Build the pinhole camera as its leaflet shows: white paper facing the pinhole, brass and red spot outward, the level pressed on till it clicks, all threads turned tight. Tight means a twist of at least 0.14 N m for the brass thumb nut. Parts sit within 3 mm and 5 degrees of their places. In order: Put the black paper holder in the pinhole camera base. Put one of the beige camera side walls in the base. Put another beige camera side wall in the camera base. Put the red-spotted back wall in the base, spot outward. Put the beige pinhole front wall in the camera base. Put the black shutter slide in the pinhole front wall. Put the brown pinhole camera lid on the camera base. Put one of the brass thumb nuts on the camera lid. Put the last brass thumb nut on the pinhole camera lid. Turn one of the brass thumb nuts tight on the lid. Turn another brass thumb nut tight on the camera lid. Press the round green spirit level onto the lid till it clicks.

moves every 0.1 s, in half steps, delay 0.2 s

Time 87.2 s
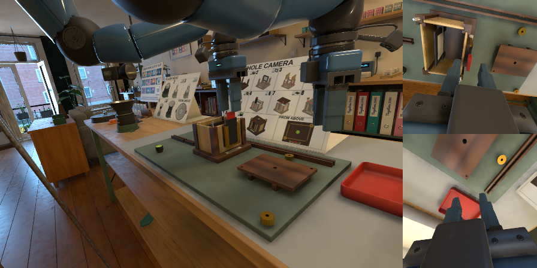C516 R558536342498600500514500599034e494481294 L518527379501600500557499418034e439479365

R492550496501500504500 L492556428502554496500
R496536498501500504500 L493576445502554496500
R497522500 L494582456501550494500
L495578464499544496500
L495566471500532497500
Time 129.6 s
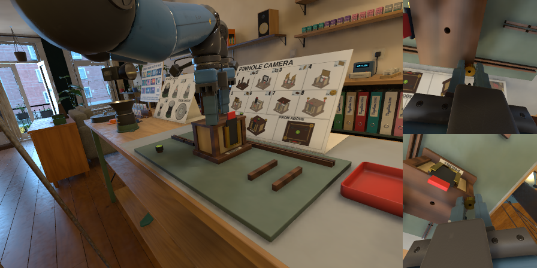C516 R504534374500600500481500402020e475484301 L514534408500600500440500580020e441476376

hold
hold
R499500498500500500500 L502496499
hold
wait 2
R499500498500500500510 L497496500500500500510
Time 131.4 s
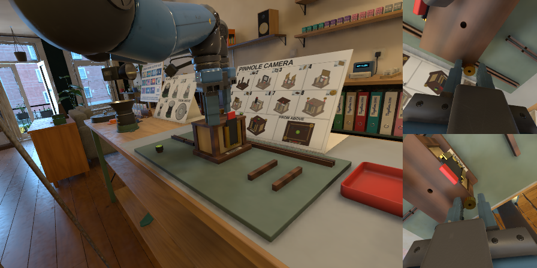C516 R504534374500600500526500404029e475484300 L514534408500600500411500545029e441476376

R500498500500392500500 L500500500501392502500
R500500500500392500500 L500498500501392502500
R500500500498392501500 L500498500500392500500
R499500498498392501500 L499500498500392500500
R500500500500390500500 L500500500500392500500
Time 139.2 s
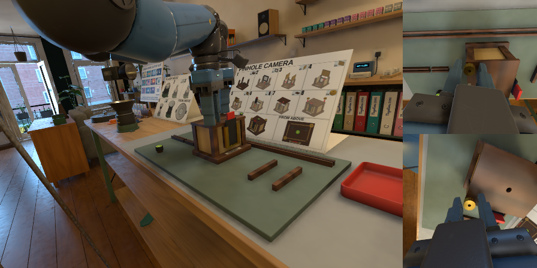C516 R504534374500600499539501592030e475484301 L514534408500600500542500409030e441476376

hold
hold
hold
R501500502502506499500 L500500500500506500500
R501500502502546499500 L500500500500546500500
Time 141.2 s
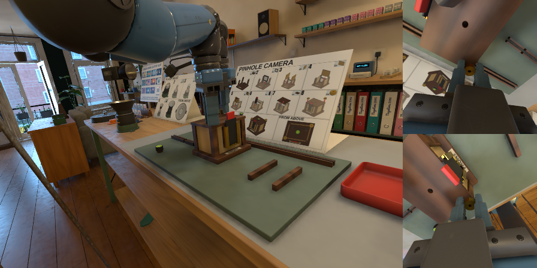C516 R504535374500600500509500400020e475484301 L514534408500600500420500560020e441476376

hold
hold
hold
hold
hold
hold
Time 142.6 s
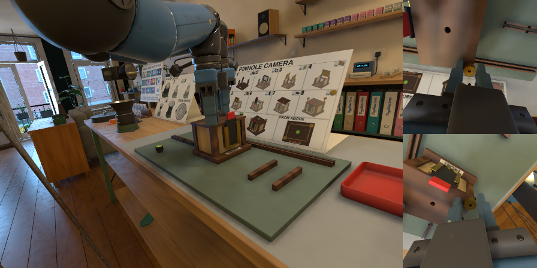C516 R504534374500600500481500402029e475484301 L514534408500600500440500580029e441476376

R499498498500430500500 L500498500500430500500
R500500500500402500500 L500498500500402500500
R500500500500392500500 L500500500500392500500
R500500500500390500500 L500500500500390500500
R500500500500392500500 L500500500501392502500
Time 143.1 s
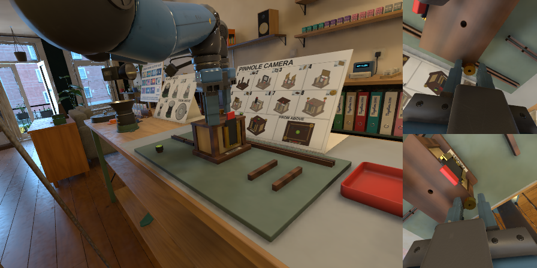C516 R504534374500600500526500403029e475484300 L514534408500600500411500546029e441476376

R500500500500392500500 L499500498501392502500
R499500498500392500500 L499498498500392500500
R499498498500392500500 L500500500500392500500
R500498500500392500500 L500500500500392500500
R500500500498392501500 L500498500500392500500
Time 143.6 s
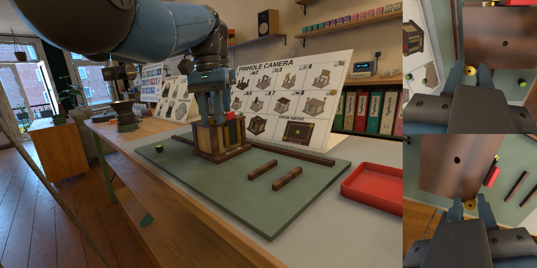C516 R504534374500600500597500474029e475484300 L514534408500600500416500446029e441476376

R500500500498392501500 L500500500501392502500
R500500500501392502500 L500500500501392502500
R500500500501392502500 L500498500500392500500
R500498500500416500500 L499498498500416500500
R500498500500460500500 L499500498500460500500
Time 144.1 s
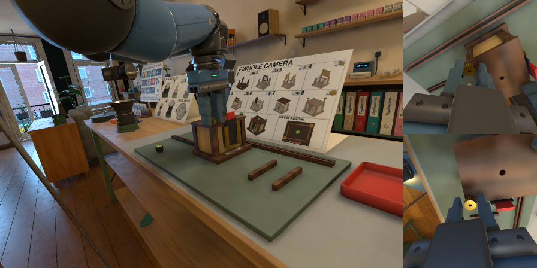C516 R504534374500600500571500571029e475484300 L514534408499600500505500400029e441476376

hold
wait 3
R499500498500500500471 L500498500500500500471
hold
hold
L500500500
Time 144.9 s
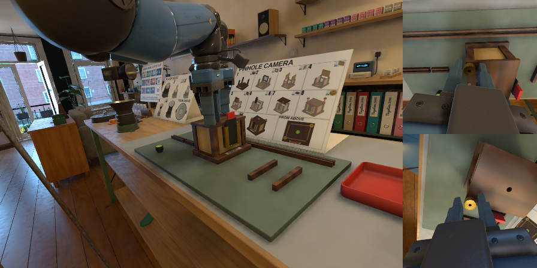C516 R504534374500600500539501592029e475484300 L514534408500600500542500409029e441476376

hold
hold
R500500500500526500500 L500500500500524500500
R500500500499570498500 L500500500500570500500
R500500500499598498500 L500500500500600500500
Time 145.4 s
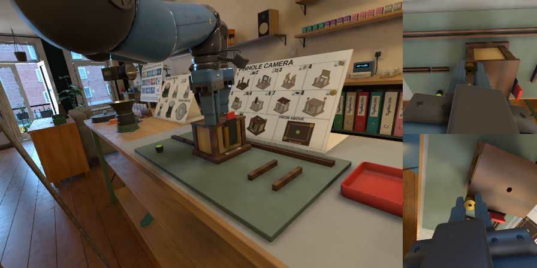C516 R504534374500600500539501592020e475484300 L514534408500600500542500409020e441476376

R500500500500606500500 L500500500500606500500
R500500500500608500500 L500500500499608498500
R500500500500608500500 L500500500499608498500
R500500500499608498500 L500500500500608500500
R500500500499608498500 L500500500500608500500
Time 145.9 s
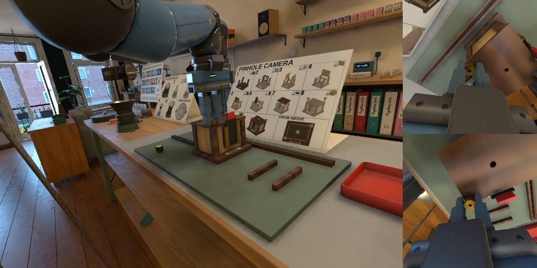C516 R504534374500600500596500529020e475484300 L514534408500600500457500410020e441476376

R500500500500608500500 L500500500500608500500
R500500500502608499500 L500500500500608500500
R500500500500610497500 L500500500500610500500
R500500500500610500500 L500500500500610500500
R500500500500608500500 L501500502498608501500
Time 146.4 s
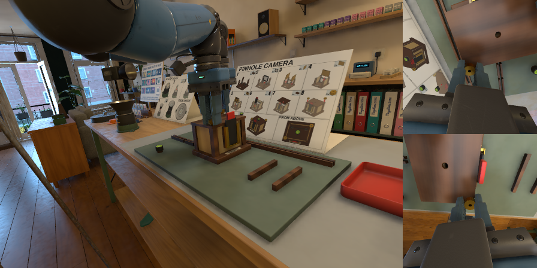C516 R504534374500600500573500432020e475484300 L514534408500600500400500491020e441476376

R500500500500608500500 L501500502498608501500
R500500500500584500500 L501500502500584500500
R502500499500538500500 L500500500500538500500
hold
hold
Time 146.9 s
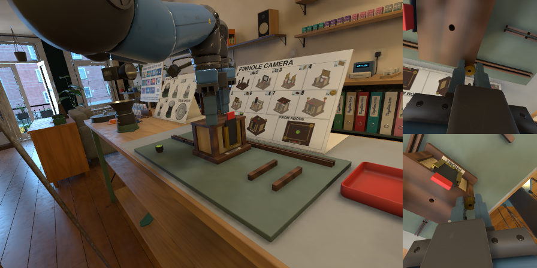C516 R504534374500600500485500401020e475484300 L514534408499600500437500578020e441476376

R502498499500500500510 L500500500500500500510
hold
hold
R500500500
hold
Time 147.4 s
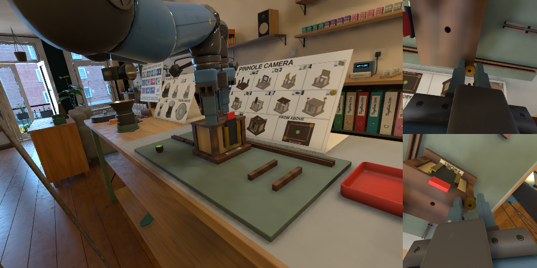C516 R505534374500600500481500402030e475484300 L514534408499600500440500580020e441476376

hold
R498498501500492500500 L500500500500492500500
R498498501500454500500 L500500500500454500500
R500500500500412500500 L500500500502412499500
R500500500500394500500 L500498500502394499500
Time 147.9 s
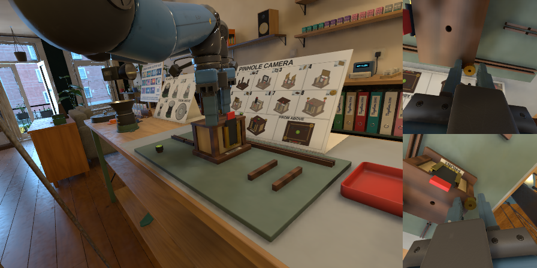C516 R504534374500600500488500401030e475484300 L514534408499600500434500575030e441476376

R499500498500392500500 L499498498500392500500
R499500498500392500500 L500500500500392500500
R500500500500392500500 L500500500500392500500
R500498500500392500500 L500498500500392500500
R500498500500392500500 L500500500500392500500
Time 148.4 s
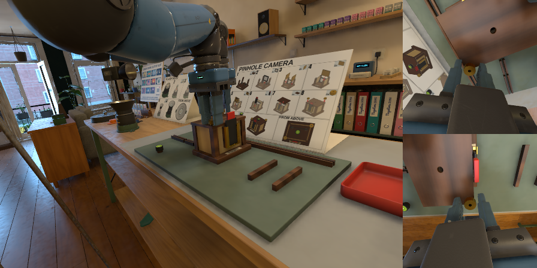C516 R504535374500600500578500437030e475484300 L514534408500600500401500485030e441476376

R500500500500392500500 L500500500501392502500
R500500500500392500500 L500500500501392502500
R500500500500392500500 L500498500500392500500
R500500500500392500500 L499500498500392500500
R500498500500390500500 L499500498500390500500
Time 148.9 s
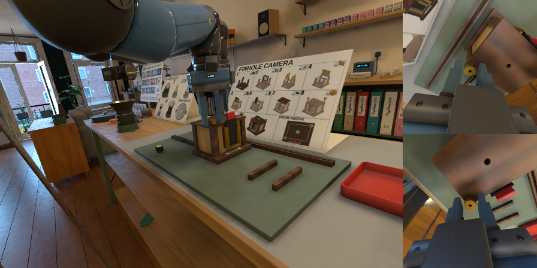C516 R504534374500600500593500536030e475484300 L514534408500600500464500407030e441476376

R500498500500398500500 L500500500500398500500
R499500498500438500500 L500498500500438500500
R499500498
L500500500500498500500
hold
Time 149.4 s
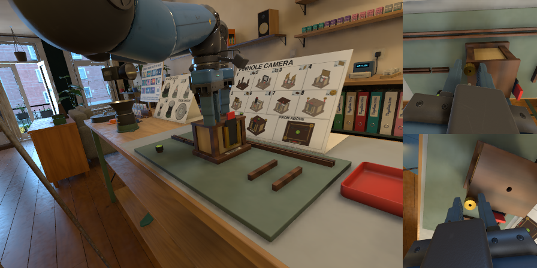C516 R504535374500600500539500592030e475484300 L514534408500600500542500409030e441476376

R500500500500500500470 L500500500500500500470
hold
hold
hold
hold
hold
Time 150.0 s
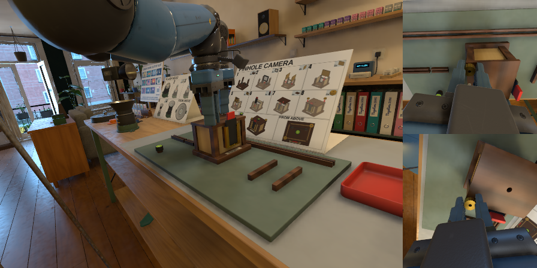C516 R504535374500600500539500592021e475484300 L514534408500600500542500409020e441476376

R500498500500508500500 L499498498500508500500
R500498500500546500500 L499498498500548500500
R500498500500588500500 L500498500500588500500
R500498500500606500500 L500498500500604500500
R500498500500608500500 L500498500500608500500
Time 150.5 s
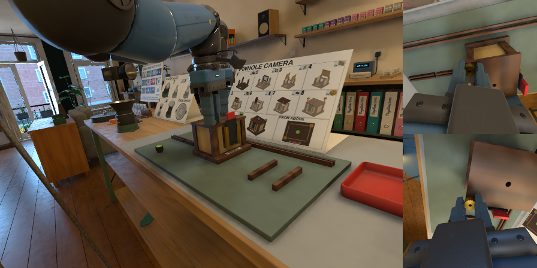C516 R504535374500600500561500579020e475484300 L514534408500600500517500402020e441476376

R500498500499608498500 L500498500499610498500
R500500500499608498500 L498498501499608498500
R500500500500608500500 L500498500500608500500
R499500498500608500500 L500498500500608500500
R499500498500608500500 L500498500500608500500
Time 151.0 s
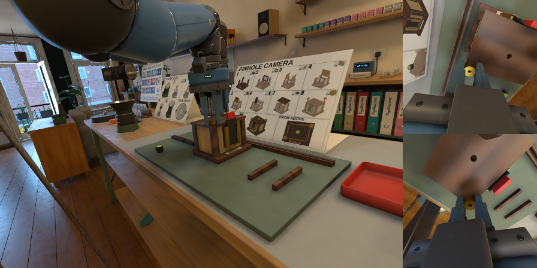C516 R505534374500600500599500488020e475484300 L514534408500600500424500435020e441476376

R499498498500608500500 L500498500500608500500
R499498498499610498500 L500498500500608500500
R499498498499610498500 L500498500498610501500
R499500498500608500500 L500498500498608501500
R499500498500600500500 L500498500500600500500
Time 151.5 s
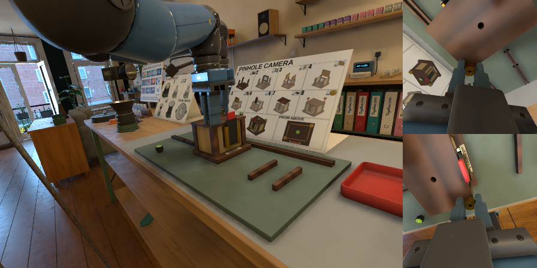C516 R504535374500600500539500408020e475484300 L514534408500600500405500533020e441477376

R500498497500562500500 L500498500499562498500
R500498497500522500500 L500498500499522498500
hold
hold
R499498498500498500510 L498498501500500500510
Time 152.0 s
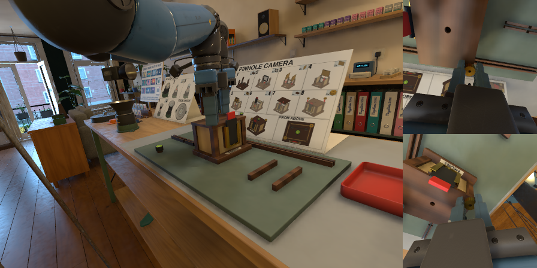C516 R504535374500600500481500402020e475484300 L514534408499600500440500580020e441476376

R499498498500498500509 L498498501500500500509
L500498500502498499500
hold
hold
R500500500
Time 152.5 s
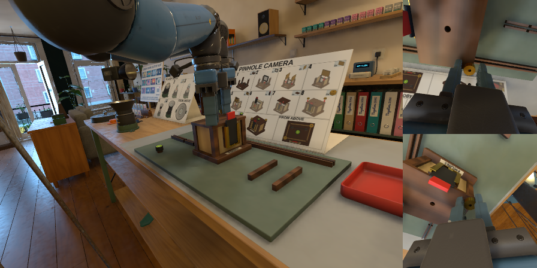C516 R504535374500600500481500402028e475484300 L515534408500600500440500580030e441476376

R500500500500492500500 L499500498500492500500
R500500500500454500500 L500500500500454500500
R500500500500412500500 L500500500500412500500
R500500500500394500500 L500500500500394500500
R500498500500392500500 L497500500500392500500
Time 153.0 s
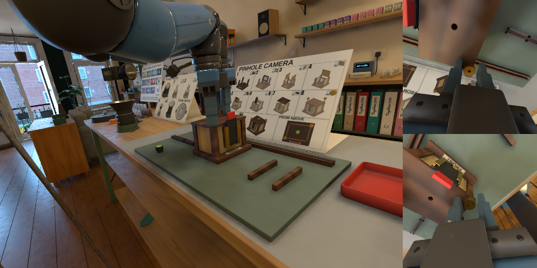C516 R504535374500600500506500400029e475484300 L515534408500600500422500563029e441476376

R500498500500392500500 L500498500500392500500
R500500500500392500500 L500498500500392500500
R500500500498392501500 L500500500500392500500
R500500500498392501500 L500500500501392502500
R500498500500392500500 L500500500501392502500
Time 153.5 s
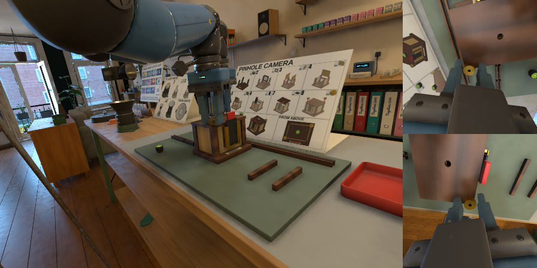C516 R504535374500600500589500455029e475484300 L514534408500600500407500464029e441476376

R499500498500392500500 L499500498500392500500
R499500498500392500500 L499500498500392500500
R500498500501392502500 L500498500500392500500
R500498500501392502500 L500498500500392500500
R500500500500398500500 L500500500500400500500
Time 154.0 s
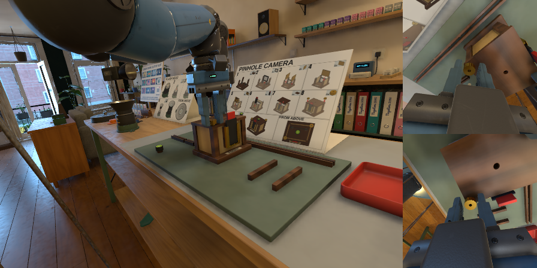C516 R504535374500600500584500554029e475484300 L514534408500600500484500401029e441476376

R500500500500436500500 L500500500500438500500
L500500500500478500500
hold
hold
R500500500500500500471 L499498498500502500471
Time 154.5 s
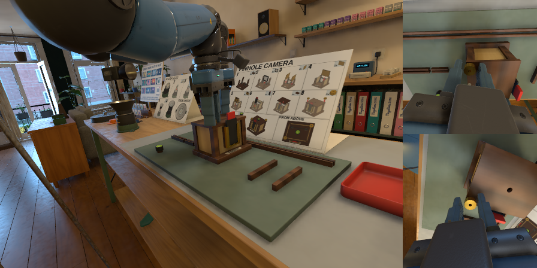C516 R505535374500600500539500592029e475484300 L514534408500600500542500409029e441476376

hold
hold
hold
hold
hold
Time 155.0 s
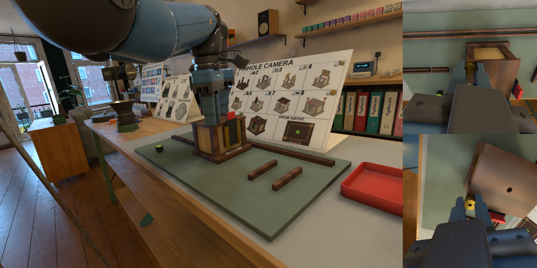C516 R505535374500600500539500592020e475484300 L514534408500600500541500409020e441476376

R499500498500508500500 L500500500500508500500
R499500498499546498500 L500500500500546500500
R499500498499588498500 L500500500500586500500
R499500498500606500500 L500500500500604500500
R499500498500608500500 L500500500500608500500
R500500500500608500500 L500500500499608498500
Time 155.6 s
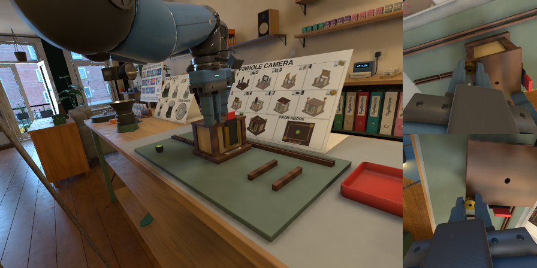C516 R505535374500600500569500573020e475484300 L514534408500600500508500400020e441476376

R500500500500608500500 L500500500497608500500
R500500500500608500500 L499500498498608501500
R500500500499608498500 L499500498500608500500
R500500500499608498500 L499500498500608500500
R500500500500608500500 L499500498500608500500
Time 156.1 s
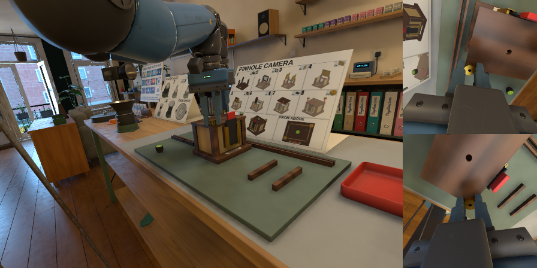C516 R504535374500600500597500477020e475484300 L514534408500600500418500443020e441476376

R500500500502608499500 L499500498500610500500
R500500500500608497500 L498500497500610500500
R500500500500608500500 L498500497498608501500
R500500500500602500500 L498500497498600501500
R500498500500562500500 L498500497500562500500
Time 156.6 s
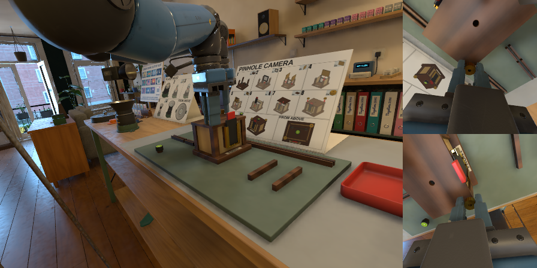C516 R504535374500600500529500404020e475484300 L515534408500600500410500543020e441476376

R500498500500520500500
L499500498498504501500
L499500498498500501500
hold
R500498500499500498510 L499500498500500500510
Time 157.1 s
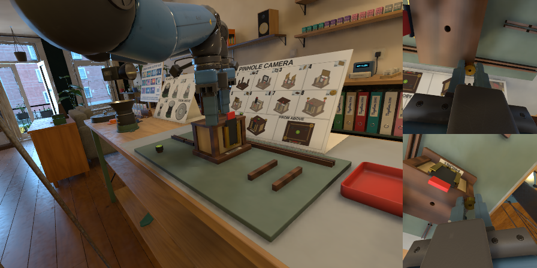C516 R504535374499600500481500402020e475484300 L515534408500600500440500580020e441476376

L499500498500500500509
hold
hold
hold
hold
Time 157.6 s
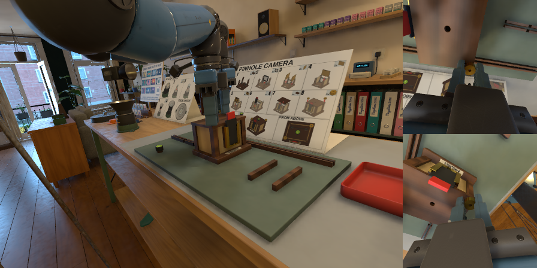C516 R504535374500600499481499402020e475484301 L515534408500600500440500580027e441476376

R499502498500492500500 L498498501500492500500
R499500498501454502500 L498498501500452500500
R499500498501412502500 L499500498500412500500
R502500499500396500500 L499500498500396500500
R500500500500392500500 L500500500500392500500
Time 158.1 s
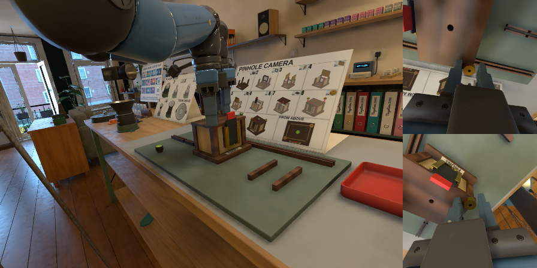C516 R504535374500600500497500400030e475484300 L514534408500600500428500570029e441476376

R500498500500392500500 L500498500500392500500
R500500500500392500500 L500498500501392502500
R500500500500392500500 L500500500501392502500
R500500500500392500500 L500500500500392500500
R499498498500392500500 L500500500500392500500
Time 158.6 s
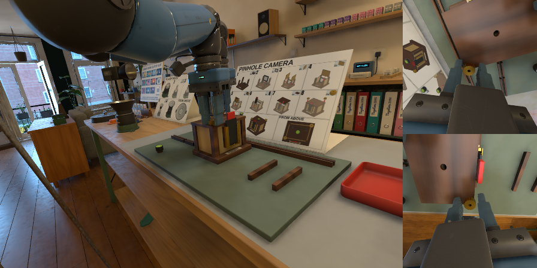C516 R505535374500600500584500446030e475484300 L514534408500600500403500474029e441476376

R499498498500390500500 L500498500501390502500
R500500500500392500500 L500498500501392502500
R500500500500392500500 L500500500500392500500
R500500500500392500500 L500500500500392500500
R500500500500400500500 L499500498500400500500
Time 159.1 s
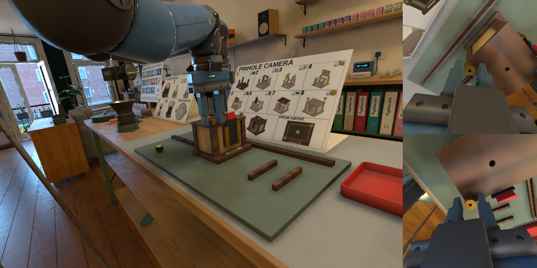C516 R504535374500600500589500546030e475484300 L514534408499600500474500403029e441476376

R500498500500438500500 L499500498500438500500
R500498500500478500500
hold
L500498500500500500500
hold
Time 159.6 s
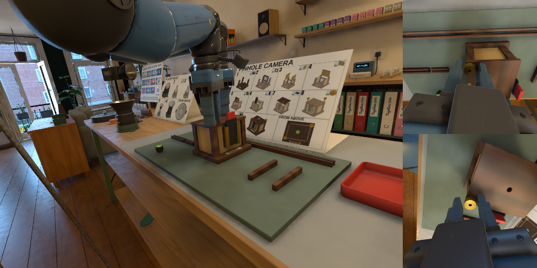C516 R505535374500600500539500592030e475484300 L514534408500600500542500409029e441476376

R499500498500500500470 L500500500500500500471
L500500500
hold
hold
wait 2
R500500500498508501500 L500500500500508500500
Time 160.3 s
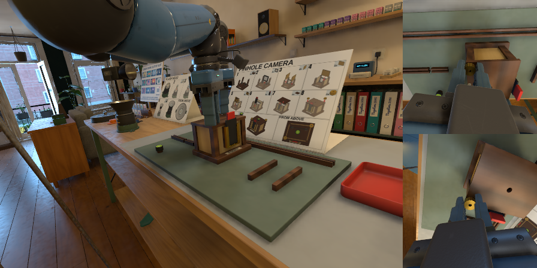C516 R504535374500600500539500592020e475484300 L514534408500600499542500409020e441476376

R500500500500548500500 L500500500500546500500
R500500500500588500500 L500500500500588500500
R500500500500604500500 L500500500500604500500
R500500500500608500500 L500500500500608500500
R500500500500608500500 L500500500499608498500
